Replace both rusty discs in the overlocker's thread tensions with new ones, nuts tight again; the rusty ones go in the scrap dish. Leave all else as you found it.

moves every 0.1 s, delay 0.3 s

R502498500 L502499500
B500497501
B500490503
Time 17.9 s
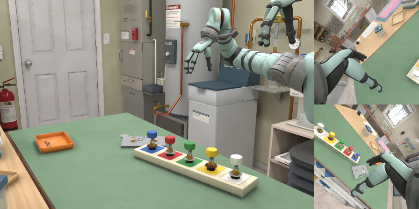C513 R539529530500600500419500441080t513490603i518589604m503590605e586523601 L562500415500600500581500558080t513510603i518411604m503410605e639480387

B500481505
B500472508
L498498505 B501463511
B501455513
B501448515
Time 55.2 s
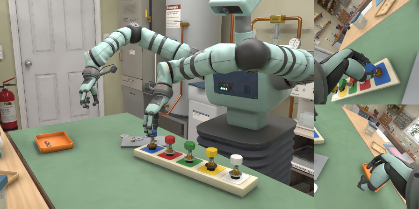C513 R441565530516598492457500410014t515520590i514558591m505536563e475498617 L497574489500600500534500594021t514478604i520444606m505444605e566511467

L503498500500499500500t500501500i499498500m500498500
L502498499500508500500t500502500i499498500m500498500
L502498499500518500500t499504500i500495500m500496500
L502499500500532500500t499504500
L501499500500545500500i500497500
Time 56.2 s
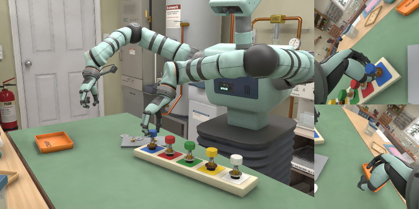C513 R441565530516598492457500410014t515520590i514558591m505536563e475498617 L497574489501600499571500570033t513484605i520437606m505438605e570515462

L501498500501552500500
L501498500501552500500
L501499499501551500500
L501499500501551500500
L501499501501552500500
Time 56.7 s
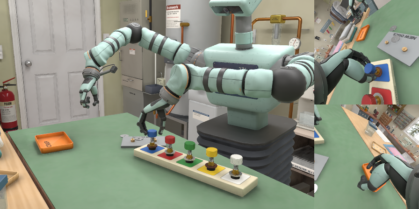C513 R441565530516598492457500410014t515520590i514558591m505536563e475499617 L497574489501600498598499479033t513484605i520438605m505438605e584528449

L501498501501552500500
L501498501500552500500
L501498501500552500500
L502498501500550500500t500497500i500502500m501502500
L502499501499538500500t500495500i500504500m501505500
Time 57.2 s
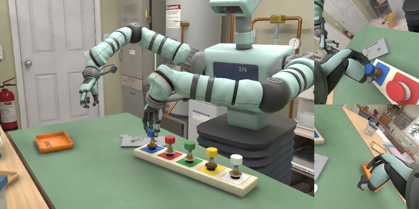C513 R441565530516598492457500410014t515520590i514558591m505536563e475499617 L497574489500600499537499407033t513484605i520438605m505438605e577537455

L502498500498525500500t500495500
L503498500498512500500t500495500i500504500m500505500
Lt500495500i500504500m499500500
Lt500501500
Lt500499499i500499500m500501499
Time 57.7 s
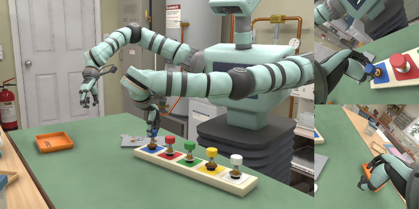C513 R441565530516598492457500410014t515520590i514558591m505536563e475498617 L497574489500600500468500405026t513480605i520442605m506442605e559532474

Lt501492498i499502499m500506498
L502498500500493500500t501484496i499505499m500508498
L502498500500484500500t501482495i499508498m500509497
L503498500500469500500e523516470
L503498500500455500500
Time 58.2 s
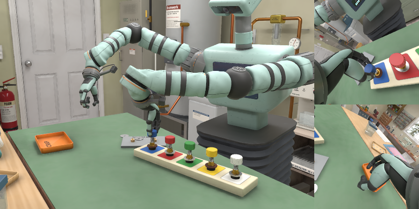C513 R441565530516598492457500410014t515520590i514558591m505536563e475498617 L497574489500600499467499405024t513479604i520443605m505443605e559532475

L502498500500448501500t502482494i499507498m499510497
L502498500500447501500
L502498500500447501500
L502498500500448501500i498508498
L502498500500448501500e517487487
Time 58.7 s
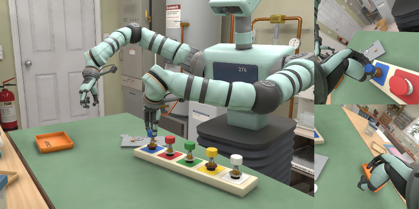C513 R441565530516598492457500410014t515520590i514558591m505536563e475499617 L497574489501600499541498409021t513477604i520444605m505443605e573539459

L502498500500448501500
L502498500500447501500
L502498500500447501500
L502498500500447500500t500484495
L502498499500447500500
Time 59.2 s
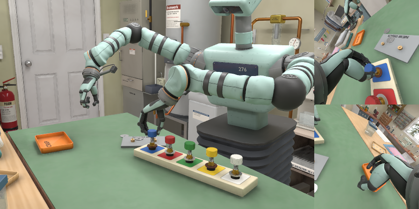C513 R441565530516598492457500410014t515520590i514558591m505536563e475498617 L497574489501600499599499484021t513477604i520443605m504443605e585534449

L502498499499447500500
L502498499499447500500e466468535
L502498499499448500500
L503498499499450500500t499487496i499507498m500508497
L503498499499461500500t499496499i500502499m500502499
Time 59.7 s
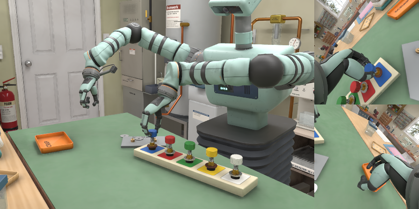C513 R441565530516598492457500410014t515520590i514558591m505536563e475498617 L497574490500600501574499567021t514477604i520443605m505443605e573521458

L503497499499475500500t499500500i500499500m500499500
Lt500501500i500498500m500498500
L503498500500500500500i500498500m500497500
L502498500500509500500t499501499i500497500m500497500
L502498500500518499500t499503499i499496500m500496500
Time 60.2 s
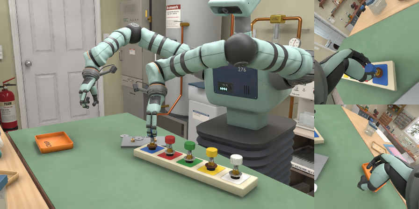C513 R440565530516598492457500410014t515520590i514558591m505536563e475498617 L497573489500600499503501600024t514479604i520442605m505442605e560508476

L502499500500532499500
L501499499500545500500t499502500i500499500
L501499499500551500500
L502498500501552500500t499501501
L502498500501552500500m501500500
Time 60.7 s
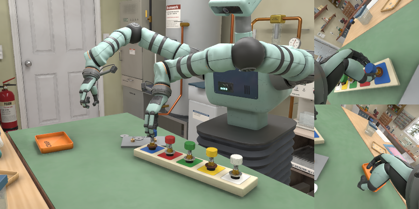C513 R441565530516598492457500410014t515520590i514558591m505536563e475498617 L497573489501600499531500595031t514482604i519438605m505438605e564511470

L501499500500552500500
L501499500500552500500
L501498500501552500500
L501498500502552500500
L501499499502552500500
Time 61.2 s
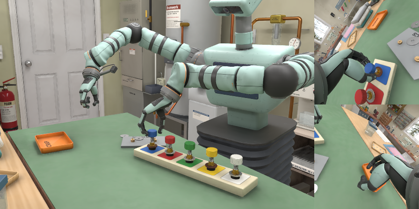C513 R441565530516598492457500410014t515520590i514558591m505536563e475499617 L497574489501600498598499518033t513483604i520438605m505438605e580526452

L501499499501552500500
L501498500500552501500
L501498501500552501500
L501498501501552500500
L501498501500552499500
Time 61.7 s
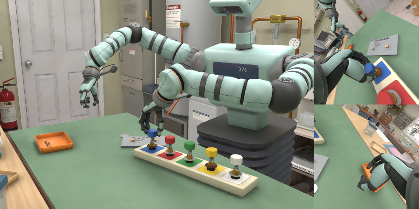C513 R441565530516598492457500410014t515520590i514558591m505536563e475499617 L497574489501600499570498428033t513483605i520438605m506438605e582536451

L502498501500550500500t499497500i500502500m500503500
L502498501499538500500t499495500i500504500m500505500
L502498501499524500500m500505500
L503498500499512500500t500495500i500504500m500505500
L503498500t500501500i500504500m500505500
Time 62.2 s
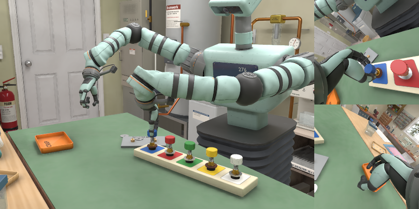C513 R441565530516598492457500410014t515520590i514558591m505536563e475499617 L497573489500600501482501402030t513482605i520439605m506439605e564535468

Lm500501500
Lt500498499i500499500m500501499
L502499500499498500500t500489497i500502499m500504498
L502499500499492500500t501483496i499506498m499508497
L503498500499484500500t501479494i499509497m499510496
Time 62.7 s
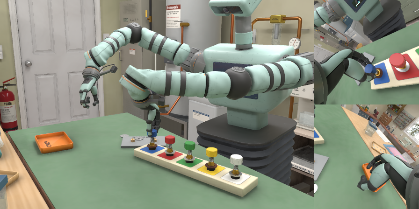C513 R441565530516598492457500410014t515520590i514558591m505536563e475498617 L497573489500600500467500406025t513481605i520444605m506443606e558532476

L503498500500469501500i499508498
L502498500500455501500t502483496m500509497
L502498500500449501500t502481494m500510496
L502498500500447501500
L502498500501447501500
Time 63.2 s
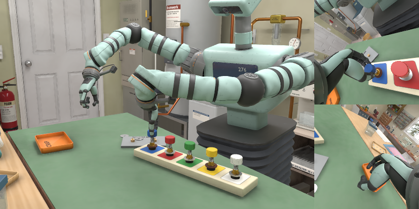C513 R441565530516598492457500410014t515520590i514558591m505536563e475499617 L497574489500600499503499400021t513478604i520444605m505444605e565535467

L502498500501448501500t502482495
L502498500500448501500
L502498500500448501500
L502498500500447501500
L502498499500447501500
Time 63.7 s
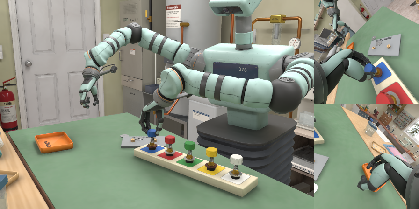C513 R441565530516598492457500410014t515520590i514558591m505536563e475499617 L497573489501600499585499447021t513477604i520444605m505443605e583536451

L502498499500447501500
L502498499499447500500
L502498499499447500500
L502498499499447500500i498510497
L502498499499448500500
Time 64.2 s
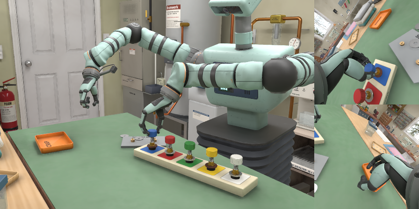C513 R441565530516598492457500410014t515520590i514558591m505536563e475499617 L497573490500600500594500533021t513477604i520443605m505443605e580523452

L502498499498450500500t500487496i499507498m500508497
L502498499498462501500t500495499i500502500m500502500
L502498499499476501500t499500500i500499500m500498500
L502498499500489500500t499500500i500498500m500498500
L502498499500499500500t500501500i500497500m500497500
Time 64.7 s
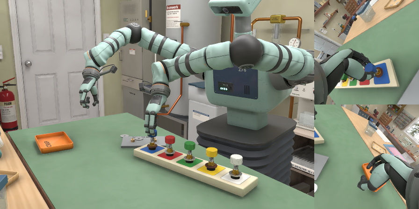C513 R441565530516598492457500410014t515520590i514558591m505536563e475498617 L497573489501600500518500598022t514478605i520443605m506444605e563509472

L502498500500509500500t500501500i500497500m500497500
L502498500500518500500t500502499i500496500m500496500
L501499500500532500500t500502499i500498500
L501499500500545500500
L502499500500551500500t500502500
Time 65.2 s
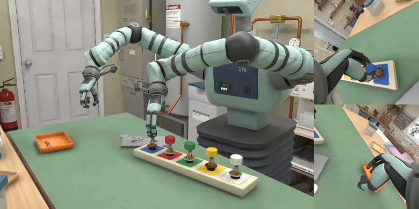C513 R441565530516598492457500410014t515520590i514558591m505536563e475498617 L497573489500600499512501599028t514481605i521440605m506440605e561507476

L502499500501552500500t499501500
L502498500501552500500
L502498500500552500500
L501499500500552500500
L501499500501552500500
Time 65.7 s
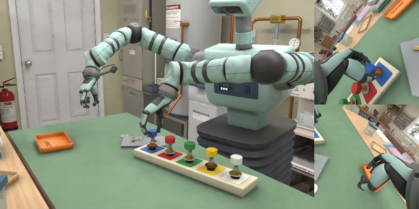C513 R441565530516598492457500410014t515520590i514558591m505536563e475499617 L497573489501600499584499554032t514483604i521438605m506438605e574518458

L501499500502552500500
L501498500502551500500
L501498500501551500500
L501499500500552500500
L501499501500553500500
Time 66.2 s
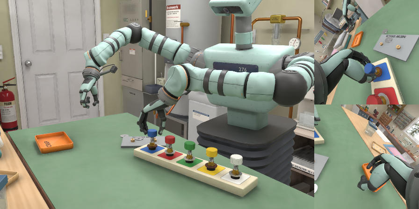C513 R441565530516598492457500410014t515520590i514558591m505536563e475499617 L498573489501600498595498469032t513483604i521438605m506438605e585531449

L501498501501552500500
L501498501501552500500
L502498501500550500500t499498500i499502500m500503500
L502498501499538500500t499496500i499504500m500505500
L502498501498524500500i500504500
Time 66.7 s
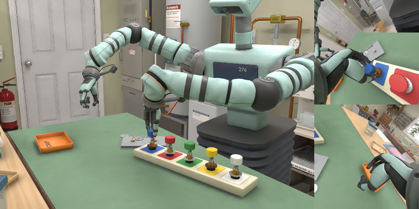C513 R441565530516598492457500410014t515520590i514558591m505536563e475499617 L497573489501600500518500402032t513483604i521438605m506438605e573536459

L503498500498512500500t500496500i500504500m500505500
L503498500t500501500i500504500m500505500
Li500504500m499500500
Lt501497500i500501500m500502499
L502499500500499500500t501489498i499503499m500505498
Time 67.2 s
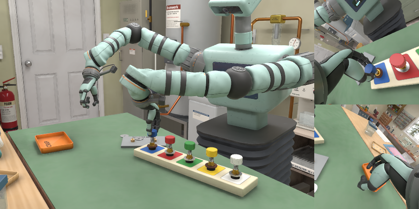C513 R441565530516598492457500410014t515520590i514558591m505536563e475498617 L497573489500600500467500406025t512480604i520443605m506443605e559532475

L502499500500493500500t502483496i499506498m500508497
L503498500500484500500t501487497m500507498
L503498500500469501500
L502498500500455501500t501487497i499506498m499508497e534521461
L502498500500448501500t503485496i499507498m499509496
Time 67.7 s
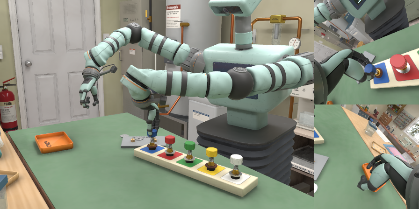C513 R441565530516598492457500410014t515520590i514558591m505536563e475499617 L497573489501600499475499403022t513479604i520445605m506444605e559532474

L501498499500446501500t507484496m499511496
L500498499500446501500t511482495m499513495
L500498499501446501500t515483496m498515495
L501497499501446501500t519483496i498503499
L502497499500446501500t521483496e508482493
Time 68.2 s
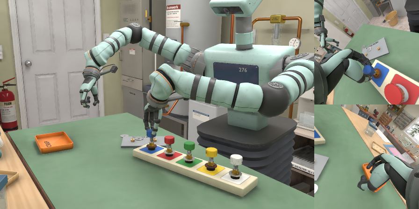C513 R441565530516598492457500410014t515520590i514558591m505536563e475499617 L498573489501600498557498418019t502477603i521449604m506441605e577539456

L502497499500446501500t515484495m498513495
L502498498500446501500t504492498i499503500m498519493
L502498498499447501500t496496499i500504499m500511496
L502497498499447501500m500510497
L502496499499456501500t496496499i500504499m500508497
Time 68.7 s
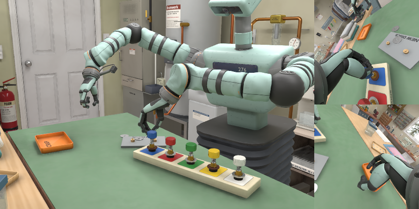C513 R441565530516598492457500410014t515520590i514558591m505536563e475499617 L497573490501600500600499503001t520462599i519451603m505446605e584531450

L503497499498478501500t498495499i499504499m499509497
Li499505499m499510496
Lt499495498m499510496
L503498499500500500500t499499500i500504500m499507498
Lt498506503i501500501m499503500
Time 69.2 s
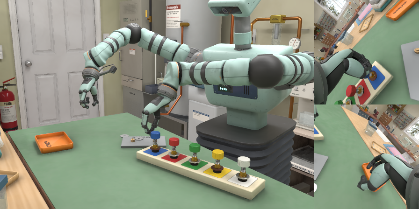C513 R440565530516598492457500410014t515520590i514558591m505536563e475499617 L497573490500600500575500566000t515461600i519453603m506450605e573521458

Lt499508503m499502500
Lt499506502i500501500
Lt500502501m500504499
Lt500499500i500502500
Lt501491497i499504499m500508497
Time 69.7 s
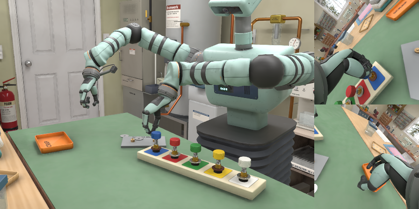C513 R441565530516598492457500410014t515520590i514558591m505536563e475499617 L497573490500600500576500565001t513466603i520453605m505452606e573521458

Lt501493497i499503499m499506497
L502498501t500505500i500493500m500496499
Lt499520502i501485501m501485500
L502498500t499524503i501482501m500482500
Li501484501m500481500
Li500490500m499490500
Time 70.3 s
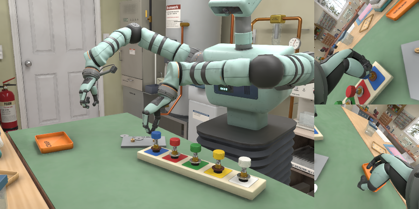C513 R441565530516598492457500410014t515520590i514558591m505536563e475499617 L497573490500600500576500565000t513464602i519454604m506453605e573521458

Lm499496500
hold
Lm500501500
L500498501
hold
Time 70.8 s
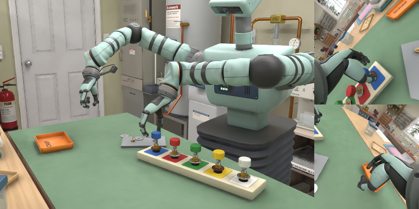C513 R441565530516598492457500410014t515520590i514558591m505536563e475499617 L497573490500600500575500566040t512487605i520434606m506433605e573521458

hold
hold
L504498496
L506498493
L507499491
L508499490
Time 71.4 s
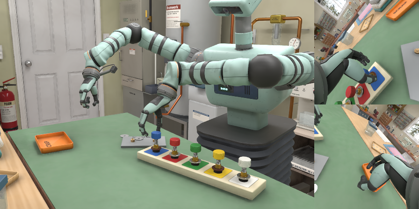C513 R441565530516598492457500410014t515520590i514558591m505536563e475499617 L496573490500600500575500566042t512488605i520433605m506433605e573521458

L507499491
L506498492
L504498495
hold
hold
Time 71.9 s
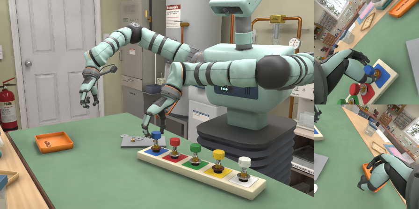C513 R441565530516598492457500410014t515520590i514558591m505536563e475499617 L499573485500600500575500566042t512488605i520433605m506433605e577521455

Lt500495500i500505500m500505500
hold
Lt500494500i500505500m500505500
Lt500495500i500505500m500505500
Lt500495500i500505500m500505500
Lt500495500i500505500m500505500
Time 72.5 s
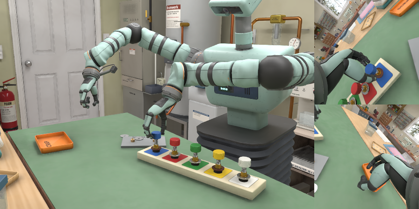C513 R441565530516598492457500410014t515520590i514558591m505536563e475499617 L500573484500600500575500566035t512485605i520436605m506437605e578521454

Lt500499499i500505500m500505500
Li500506500m500505500
Lt501492498i499503499m500502499
Lt502483496i499505498m500504498
Lt502477494i499508497m499507497
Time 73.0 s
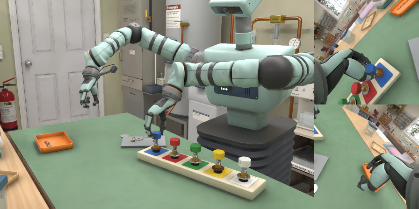C513 R441565530516598492457500410014t515520590i514558591m505536563e475499617 L500573484500600500575500566025t512480605i520442606m506443605e578521454

Lt502479494
Li499509497
Li498510497m500508497
hold
Lm500507497
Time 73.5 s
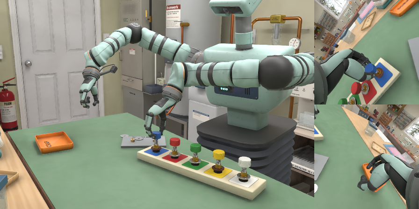C513 R441565530516598492457500410014t515520590i514558591m505536563e475499617 L500573484500600500575500566021t512478604i520443605m505444605e578521454

hold
L501498500501497500500
L501498500501492500500
L501497500500485500500
L501497500500479500500
L501497500500475500500
L501496500500474500500
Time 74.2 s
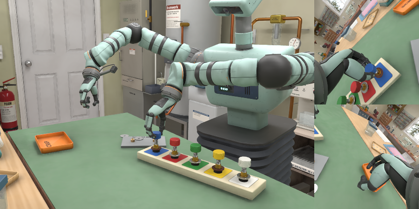C513 R441565530516598492457500410014t515520590i514558591m505536563e475499617 L500573484500600500569500572021t512478604i520444605m505445605e577521455

L501496500499476500500
L502495500499481500500
L503495500500489500500t507481494i499508498m500508497
L502497500
L501498500500499500500
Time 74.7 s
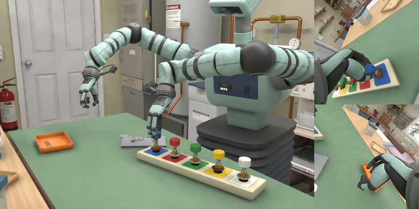C513 R441565530516598492457500410014t515520590i514558591m505536563e475499617 L500573484500600500532500595021t509478604i520444605m505444605e568513464

Li498511497
hold
hold
Lt502482495
L502499500
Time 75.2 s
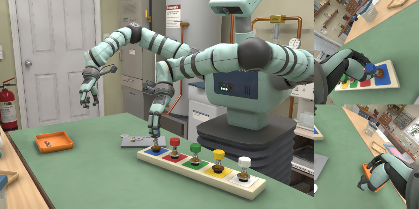C513 R441565530516598492457500410014t515520590i514558591m505536563e475499617 L500572484500600500525500597021t513477604i520443605m505444605e567511466

hold
hold
L502492500
L501486499
L499482494
L497482486
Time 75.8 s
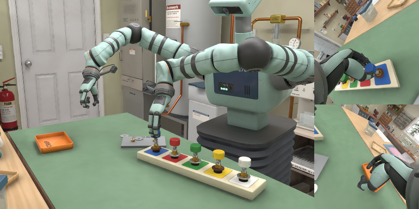C513 R441565530516598492457500410014t515520590i514558591m505536563e475499617 L500572484500600500525500597021t513477604i520443605m505445605e567511466

L493488474
L488495463
L486504456
L487513457500499501500
L491528470
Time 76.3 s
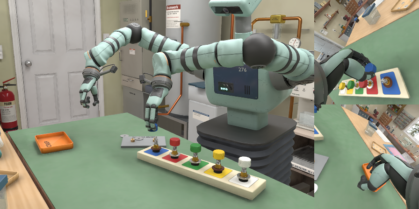C513 R441565530516598492457500410014t515520590i514558591m505536563e475499617 L497565476500600500525500597021t513477604i520443605m505445605e569508465

L496541485
L500541495t501482494
L501534500
L502524500
L502515501
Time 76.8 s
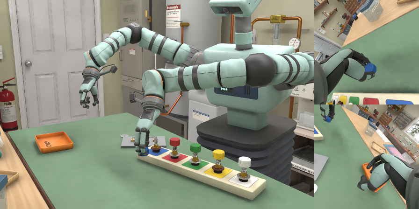C513 R441565530516598492457500410014t515520590i514558591m505536563e475499617 L491579459500600501524499597021t513477604i520443605m505445605e569521462

L501509501
L501506500t502487497i499508498m500506498
L502503500500500500500t500496499i500503499m500502499
Lt500501500i500499500m500499500
Lt500501500
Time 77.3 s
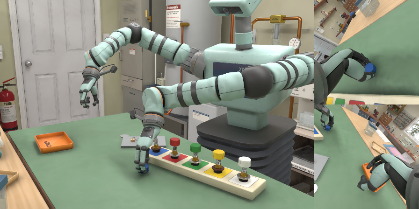C513 R441565530516598492457500410014t515520590i514558591m505536563e475499617 L491590459500600500525500597021t512477604i520443605m505444605e568529462

Lt500501500i500498500m500498500
L501499500t500502500i500497500m500498500
Lt500506500i500494500m500494500
Lt501508500i500494500m500492500
L502497501t501506500m500494500
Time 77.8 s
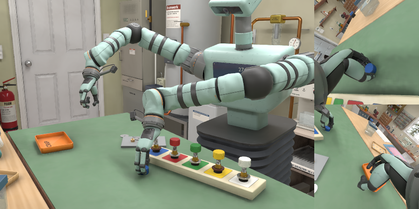C513 R441565530516598492457500410014t515520590i514558591m505536563e475499617 L491591459500600500525500597025t512480605i520441606m505443605e568529462

L502492501
L502486500
L502477500
L502469500
L502462502
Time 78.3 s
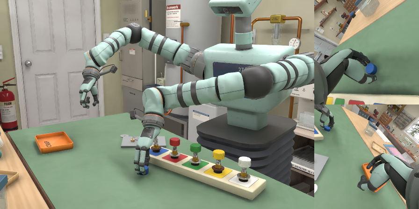C513 R441565530516598492457500410014t515520590i514558591m505536563e475499617 L491589459500600500525500597039t512487605i520435605m505435605e568529462

L503460504t500496500i500504500m500503500
L506462513t500494500i500505500m500508500
L509469522i500505500m500504500
L513480533t500495500i500506500m500504500
L516491540t500496500i500506500m500504500
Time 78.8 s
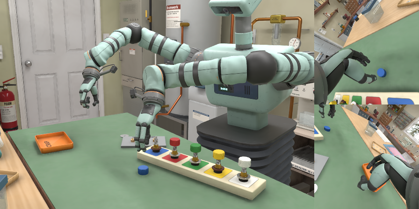C513 R441565530516598492457500410014t515520590i514558591m505536563e475499617 L492572461500600500525500597036t513485605i520436606m505436605e570519461

L515497538t500496500
L512499531t500495499i499503499
L509499521t500498500i500501500
L506499513t500495499i500503499m500502499
L504499507t501490497i499505498m500505498
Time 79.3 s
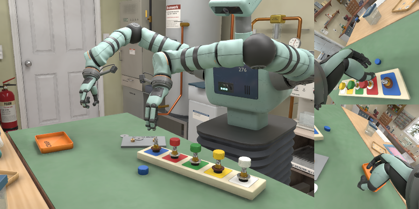C513 R441565530516598492457500410014t515520590i514558591m505536563e475499617 L498565479499600500525500597022t513478605i520444605m505444605e569508464

Lt500501500i500499500m500500501
hold
hold
Lm500499500
hold
